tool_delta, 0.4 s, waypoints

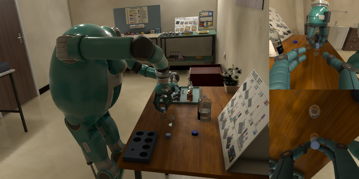R 109 528 1134, -2 100 0, -90 -2 -44, 13, tips 0 -15 144, 12 16 146, -12 14 145. L 153 505 1236, -27 16 -95, -96 0 28, 44, tips 0 31 145, 12 -30 147, -12 -30 147. Base. Camera 587, -3 34 94, 100 8 0

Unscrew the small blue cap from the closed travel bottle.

R500501497499502445487t500525487i500477489m500481491 L500500500500500500501t500501500i500499500m500499500 B500500500
